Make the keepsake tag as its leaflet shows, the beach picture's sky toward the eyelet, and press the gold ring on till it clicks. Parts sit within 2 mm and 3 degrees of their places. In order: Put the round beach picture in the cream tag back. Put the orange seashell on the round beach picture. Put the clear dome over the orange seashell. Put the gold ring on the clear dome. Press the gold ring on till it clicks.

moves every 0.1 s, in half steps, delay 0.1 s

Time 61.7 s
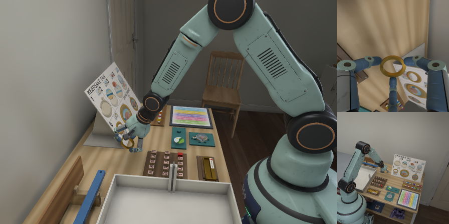C529 R466634425456587520450457576055t500464640i530518639m470518639e534505393

R611502555506510495500
R609504551506510493500
R609506551507510492500
R609504551509510491500
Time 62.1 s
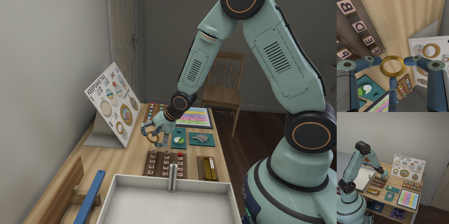C529 R491634437459587528455454576055t500464640i530518639m470518639e542499398

R609504551508510488500
R607506550503510483500
R607508550497512479500
R605510551491512471500
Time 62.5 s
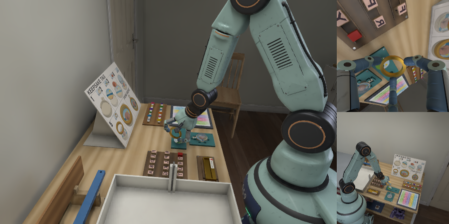C529 R515635448469589533456456578055t500464640i530518639m470518639e550496403

R598510550487510466500
R570508538483508473500
R547506527480506481500
R542508525480504481500
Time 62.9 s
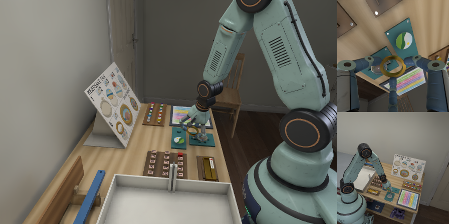C529 R533637456490596525454473585055t500464640i530518639m470518639e556496409

R542508525480504481500
R539510524477504480500
R536512521474504477500
R525520515479502483500
